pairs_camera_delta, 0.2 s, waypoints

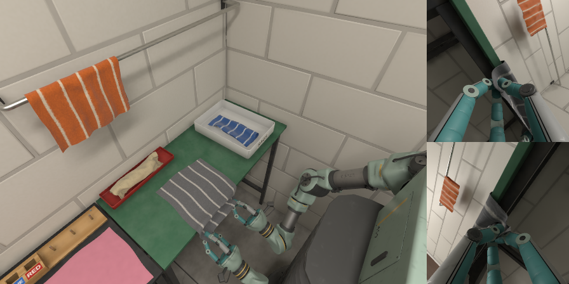R 91 247 950, -75 -66 12, -28 48 83, 5, tips 0 4 144, -14 7 137, -11 -6 144. L -21 344 840, -72 -68 14, 28 -47 -84, 0, tips 0 8 148, 5 -4 148, -5 -5 148. Base. Camera 1625, -3 -70 -72

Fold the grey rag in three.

R: position x=+0 y=+0 z=+0 rotation rx=+0.1 ry=+0.1 rz=+0.0 grip=+40 thumb thumb_x=+0 thumb_y=+25 thumb_z=-21 index index_x=-13 index_y=-23 index_z=-21 middle middle_x=+39 middle_y=-10 middle_z=-32 | L: position x=+0 y=+0 z=-1 rotation rx=+0.0 ry=-0.1 rz=+0.0 grip=+53 thumb thumb_x=+0 thumb_y=-35 thumb_z=-26 index index_x=-36 index_y=+23 index_z=-41 middle middle_x=+38 middle_y=+25 middle_z=-42 | base forward=+0 left=+0 turn_left=+0.0
